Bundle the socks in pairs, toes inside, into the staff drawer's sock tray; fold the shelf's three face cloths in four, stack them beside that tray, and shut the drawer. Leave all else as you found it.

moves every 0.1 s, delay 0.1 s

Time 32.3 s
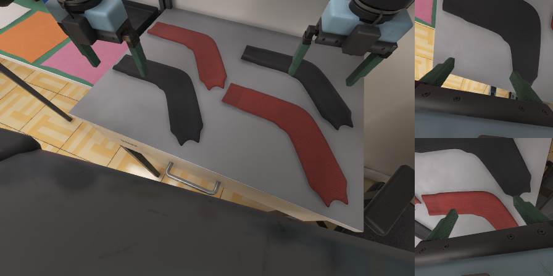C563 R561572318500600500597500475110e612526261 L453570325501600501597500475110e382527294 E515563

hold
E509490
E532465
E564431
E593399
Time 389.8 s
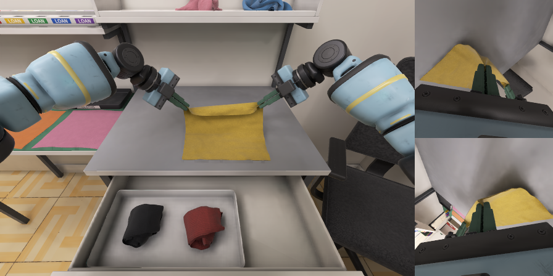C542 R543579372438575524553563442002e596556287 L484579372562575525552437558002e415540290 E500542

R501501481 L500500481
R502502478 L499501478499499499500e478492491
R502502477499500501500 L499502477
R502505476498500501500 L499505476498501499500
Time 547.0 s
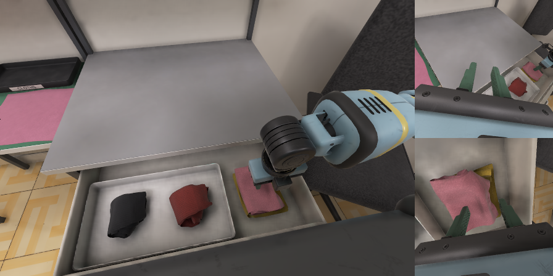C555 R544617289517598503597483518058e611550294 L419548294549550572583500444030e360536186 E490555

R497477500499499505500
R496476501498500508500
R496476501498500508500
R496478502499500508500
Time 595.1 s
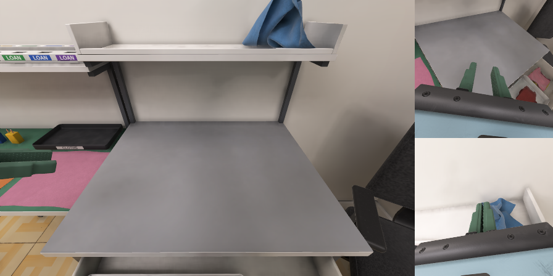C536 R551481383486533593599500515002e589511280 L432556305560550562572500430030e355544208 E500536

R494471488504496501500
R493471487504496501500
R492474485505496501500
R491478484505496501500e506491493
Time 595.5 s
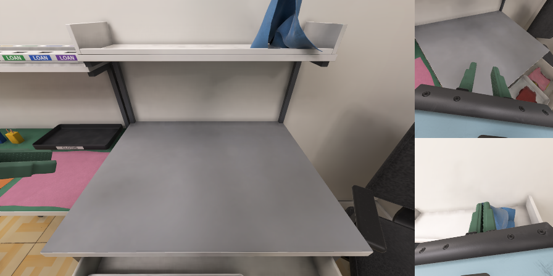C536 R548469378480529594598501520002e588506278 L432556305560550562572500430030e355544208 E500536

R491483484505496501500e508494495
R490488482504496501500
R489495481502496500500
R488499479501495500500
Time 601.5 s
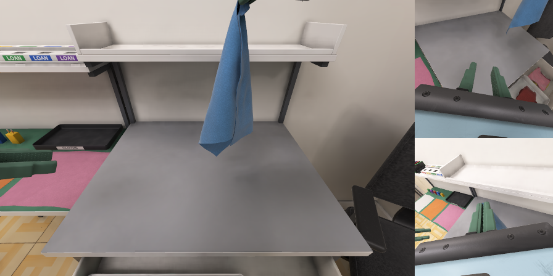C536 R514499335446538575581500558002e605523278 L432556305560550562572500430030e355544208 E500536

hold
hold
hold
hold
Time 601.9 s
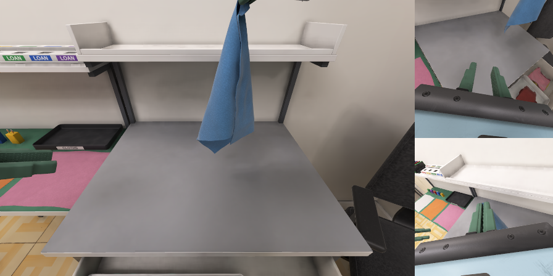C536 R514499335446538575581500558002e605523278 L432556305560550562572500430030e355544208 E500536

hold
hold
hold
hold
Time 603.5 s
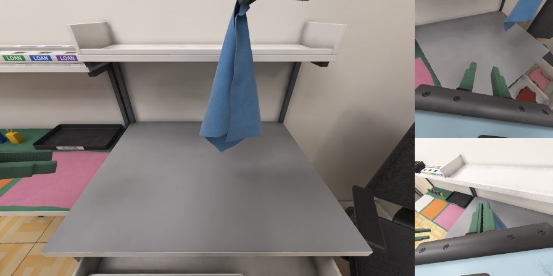C536 R514499335446538575581500558002e605523278 L432556305560550562572500430030e355544208 E500536

R500494500 L521495501505505493500
R501493500 L526494501506507491500
R501492500 L531492502507508490500
R500491500 L534491502507508490497
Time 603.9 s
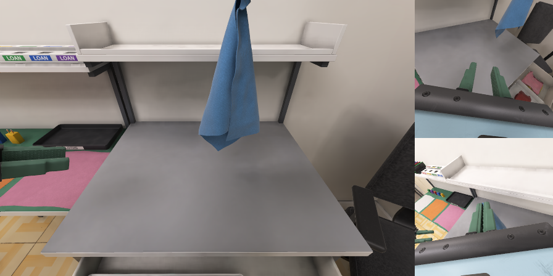C536 R514496335446538575581500558002e604522278 L440554305569540560566498425030e355545212 E500536

R500491500 L534491502507508489500
R500491500 L533492502508509489500
R500492499 L533492502508509489500
R500492499 L533493503508509489500
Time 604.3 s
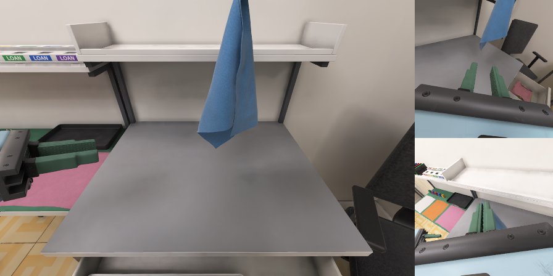C536 R514493335446538575581500558002e603520278 L455550306581522554556497417027e356550222 E500536

R500492500 L533493503508509488500
R500493501 L532494502507508489500
R500494500 L531495503505506492500e512515530
R500493500 L530497504503503495500e513503530
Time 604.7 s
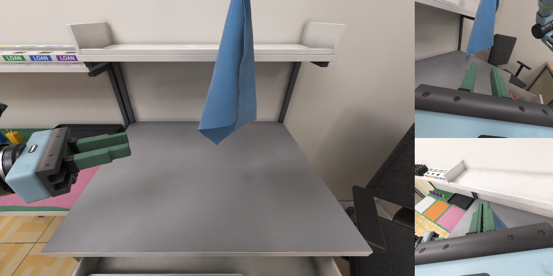C536 R514489335446538575581500558002e601518278 L469548307590502544544499410027e360560235 E500536

R500494500 L525498505502501498500
R500496500 L518499505
R500497500 L514499506e507490516
R500497500 L515500507
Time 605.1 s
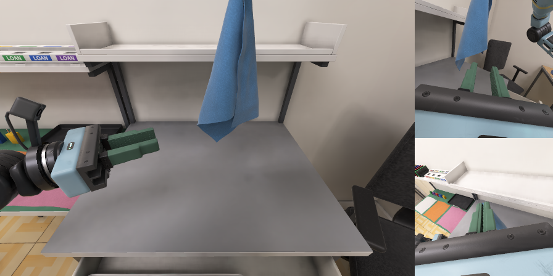C536 R514487335446538575581500558002e601517278 L480546309591497541541500409027e364558246 E500536

R500496500 L520500510
R500495500 L525499513
R500495500 L525499515
R500495500 L523499514
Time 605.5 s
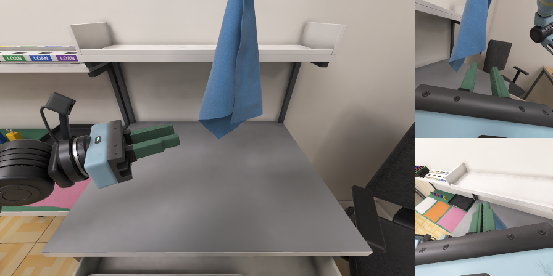C536 R514485335446538575581500558002e600516278 L488546313591497541541500409027e371563256 E500536

R500496499 L518500512
R500497499 L513500509
L507500504
hold
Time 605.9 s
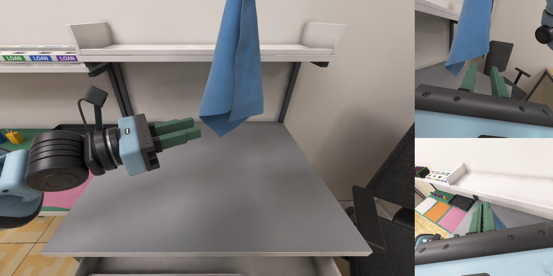C536 R514484335446538576582500558002e599515278 L497546318591497541541500409027e379569264 E500536

R500500500
hold
hold
hold
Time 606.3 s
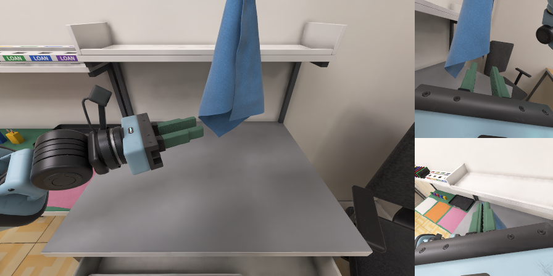C536 R514484335446538576582500558002e599515278 L497546319591497541541500409027e380569264 E500536

hold
hold
hold
hold
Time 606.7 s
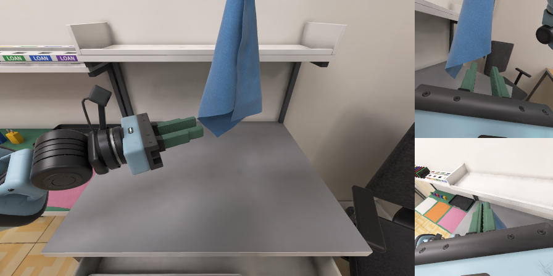C536 R514484335446538576582500558002e599515278 L497546319591497541541500409027e380569264 E500536

hold
hold
hold
hold
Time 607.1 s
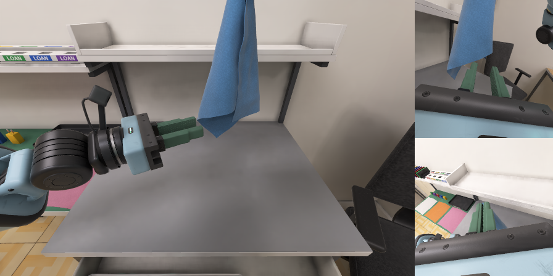C536 R514484335446538576582500558002e599515278 L497546319591497541541500409027e380569264 E500536

hold
hold
hold
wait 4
L503500499500499500500
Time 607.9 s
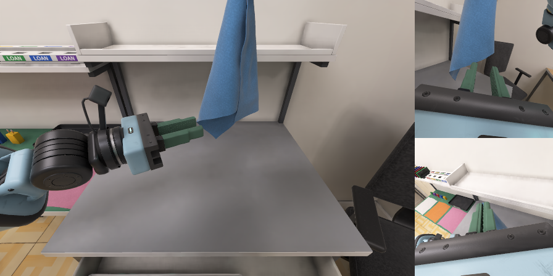C536 R514484335446538576582500558002e599515278 L497546319591497541541500409027e380569264 E500536

L507500499500498500500
L511501499500497500500
L512500500500495500500
L514499501500494500500
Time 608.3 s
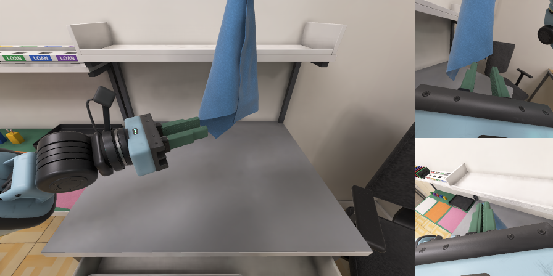C536 R514484335446538576582500558002e599515278 L500546318590497544544500410027e383574266 E500536

L515499502500494500500
L515499503500494500500
L515500503500495500500
L514500503500497499500
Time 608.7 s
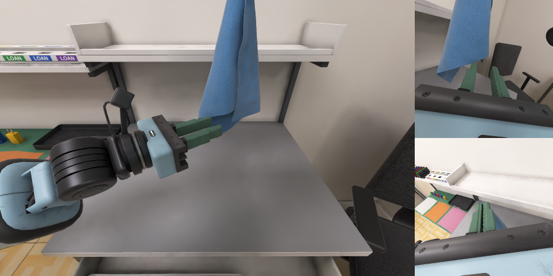C536 R514484335446538576582500558002e599515278 L506546319586497551551500414027e393583270 E500536

L514500505
L514500507
L514500508
L513500508e512497509
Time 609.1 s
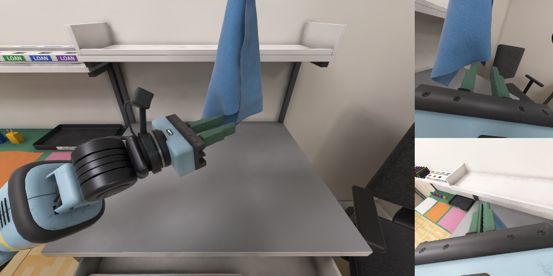C536 R514484335446538576582500558002e599515278 L512546321584497553553500415027e401587273 E500536

Re500498499 L511500508
L509500508
L506499506
L503500503
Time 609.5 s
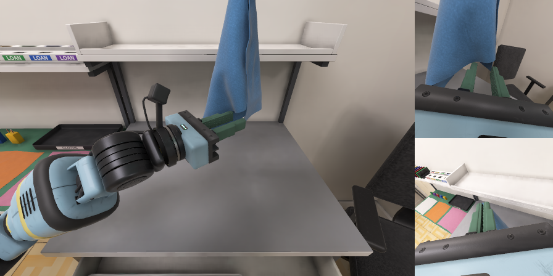C536 R514483335446537576582500558002e599514277 L517546325584497553553500415027e406585276 E500536

hold
hold
hold
hold
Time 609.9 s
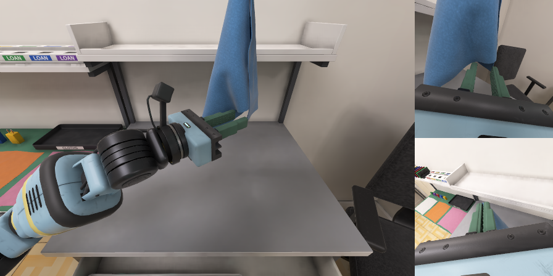C536 R514484335446538576581500558002e599514277 L518546326585497553553500415027e406585277 E500536

hold
hold
hold
hold
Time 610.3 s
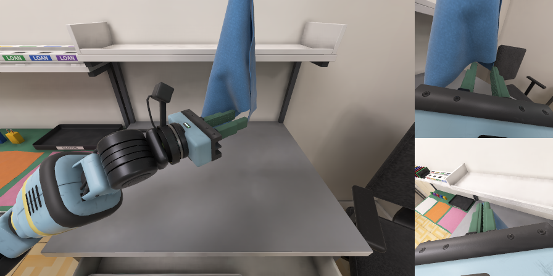C536 R514484335446538576582500558002e599514277 L518546326584497553553500415027e406585277 E500536

R500500500500501499500
R501499500500503499500
R501498500500505500500
R502497499500506501500
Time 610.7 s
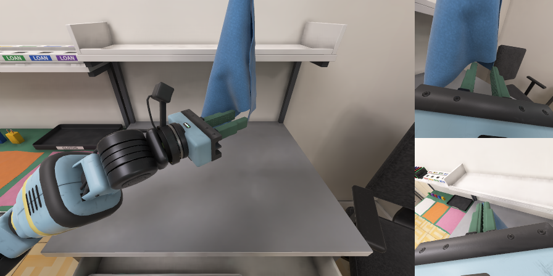C536 R515483335449538577583500555002e599514277 L518546326584497553553500415027e406585277 E500536

R502496499500507500500
R503496499500507500500
R503497500500507500500 L500500500
R503497500500508500500 L500500500500500500497
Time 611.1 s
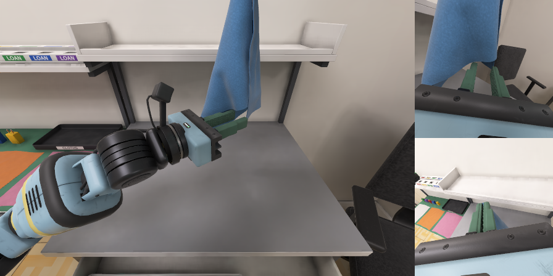C536 R516482335457538582588500547002e598511276 L518546326584497553553500415027e406585277 E500536

R502497499500508500500
R502497499500508500500 L500500500
R503497499500508500500
R503497499500508500500
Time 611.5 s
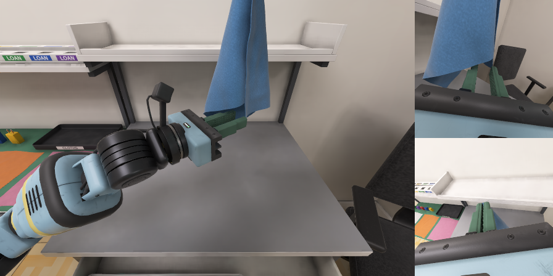C536 R517481334467538586593500536002e596508276 L518546326584497553553500415024e406585277 E500536

R503497499500508500500e492496501
R503496499500508500500 L500500500500500500503
R502497499500507499500
R502497499500506499500e492497501
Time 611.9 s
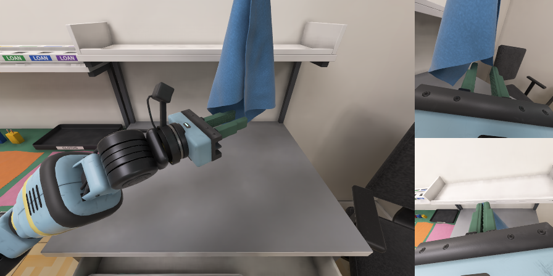C536 R518479334477538590597500525002e592506276 L518546326584497553553500415027e406585277 E500536

R502498500500505500500
R501499500500504500500e494501503
R501499500
R501501500500501500500
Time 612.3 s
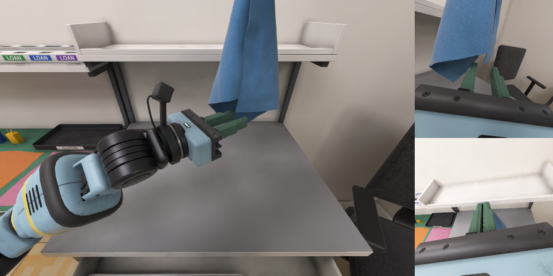C536 R519478334483538591598499519002e589505276 L518546326584497553553500415027e407585277 E500536

hold
R500500500
hold
hold
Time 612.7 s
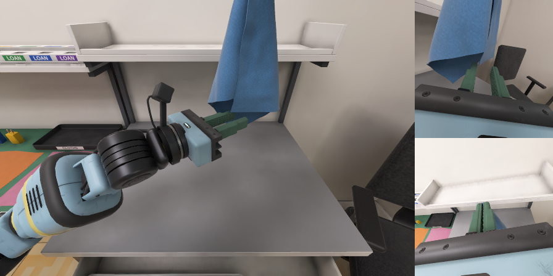C536 R519479334483538591598499518002e589505276 L518546326584497553553500415027e406585277 E500536

hold
hold
hold
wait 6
L500498500
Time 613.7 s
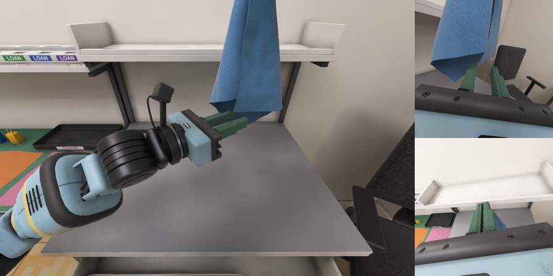C536 R519479334483538591598499518002e589505276 L518546326584497553553500415027e406585277 E500536

L501495501
L501492502
L501490502
L501491502
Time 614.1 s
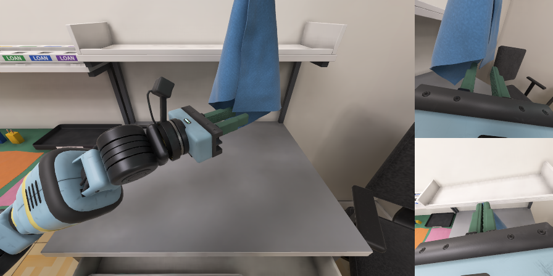C536 R519479334483538591598499518002e589505276 L518543326584497553553500416027e407584278 E500536

L501494501
L501497501
hold
hold
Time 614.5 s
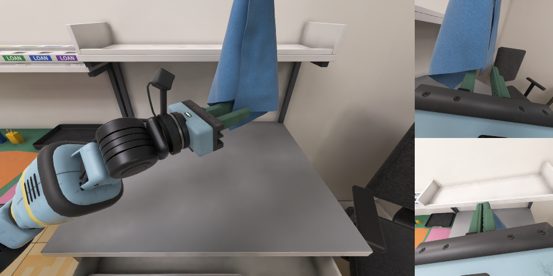C536 R519479334483538591598499518002e589505276 L519541327584497553553500415027e408582279 E500536

hold
hold
hold
hold
